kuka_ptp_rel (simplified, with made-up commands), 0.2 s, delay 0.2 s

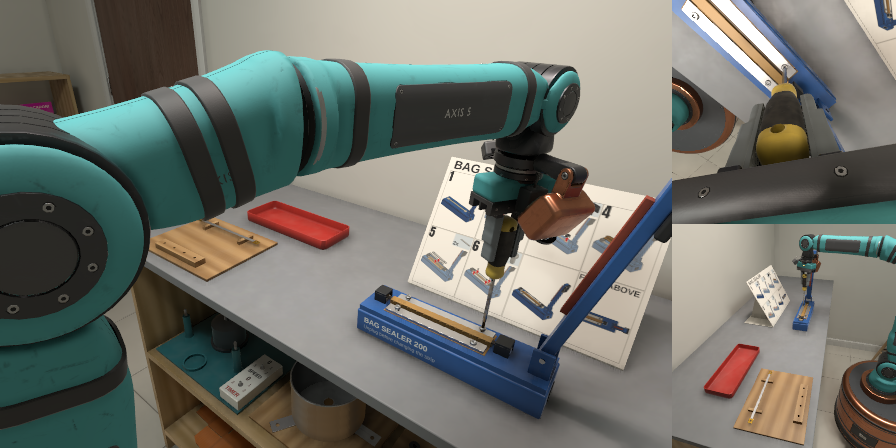R joints 33 0 91 1 89 105, 568 -321 222, 1 1 -100, 67 -74 0, 31. Base. Camera -42 -281 518, 85 32 -42, 36 -93 2

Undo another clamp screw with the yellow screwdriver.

PTP_REL {A1 -0.07, A2 0.12, A3 -0.14, A4 -0.24, A5 0.16, A6 -23.55}
GRIP(0.4)
